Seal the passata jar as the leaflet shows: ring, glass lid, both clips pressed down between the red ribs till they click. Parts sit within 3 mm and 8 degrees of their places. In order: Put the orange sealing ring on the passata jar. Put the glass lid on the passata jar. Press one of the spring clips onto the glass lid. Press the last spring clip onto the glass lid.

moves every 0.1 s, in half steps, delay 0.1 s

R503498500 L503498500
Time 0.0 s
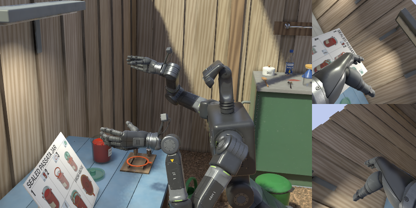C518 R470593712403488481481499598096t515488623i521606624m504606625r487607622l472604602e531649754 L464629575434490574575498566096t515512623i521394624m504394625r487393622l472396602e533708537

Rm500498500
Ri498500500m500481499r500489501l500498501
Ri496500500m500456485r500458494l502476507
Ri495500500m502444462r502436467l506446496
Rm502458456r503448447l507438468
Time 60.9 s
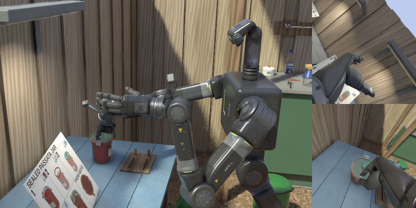C518 R435675658467594506525502597003t517531625i518554626m507544564r490542557l478541552e512630670 L467585540432490572573498569096t515512623i521394624m504394625r487393622l472396602e538666522

Rt498499500i497509498m500499507r500499504l501499506
R503494500t499503500i499501499m500500502r500500503l501499504
R504476501t500504500m500500502r500500502l501499504e495484503
R508452499t500497500i500502501m500500502r500500502
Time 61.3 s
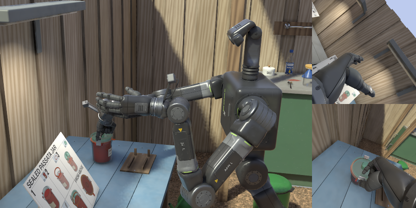C518 R435675658468594506525502597009t515530625i515564625m507543570r490540562l479539558e512630670 L467585540432490572573498569096t515512623i521394624m504394625r487393622l472396602e538666522

R525428494t500490500i500510501r500500502e498464529
R546412483t500485500i500515500m500500502r500500502l500500501e497430546
R569412478t500483500i500517500m500501502r500500502e498386560
R583416479t500482500i500517500e501360554
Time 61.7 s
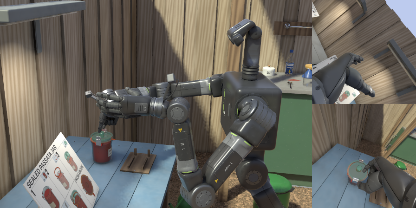C518 R442659655466594506524502597029t515517625i515578626m507543573r490540565l479539560e511617679 L467585540432490572573498569096t515512623i521394624m504394625r487393622l472396602e539666522

R586428481e509374540 Le499500502
R576434481e513394523
R560448486e511424512
R543462491e509446505
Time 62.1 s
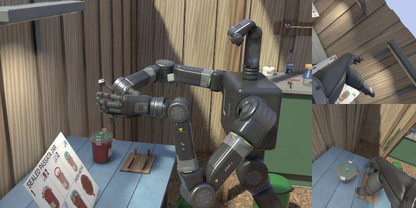C518 R456647652466594507524502597047t515504625i515589626m507544574r490540566l479539560e512599685 L467585540432490572573498569096t515512623i521394624m504394625r487393622l472396602e538666522

R525480494
R510490497
hold
hold
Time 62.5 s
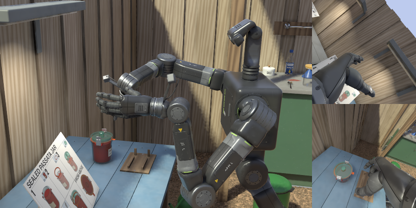C518 R460644651467594507525502597048t515504625i515589626m507544574r490540566l479539560e514592686 L467585540432490572573498569096t515512623i521394624m504394625r487393622l472396602e538666523

hold
hold
hold
hold
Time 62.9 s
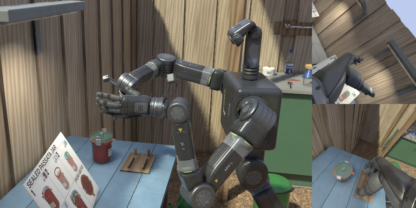C518 R460644651467594507525502597048t515504625i515589626m507544574r490540566l479539560e514592686 L467585540432490572573498569096t515512623i521394624m504394625r487393622l472396602e538666523

hold
hold
hold
hold
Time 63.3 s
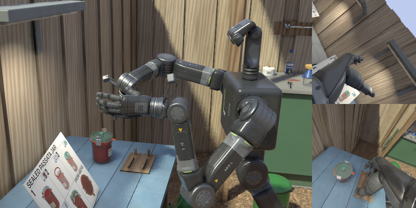C518 R460644651467594507525502597048t515504625i515589626m507544574r490540566l479539560e514592685 L467585540432490572573498569096t515512623i521394624m504394625r487393622l472396602e538666523

done
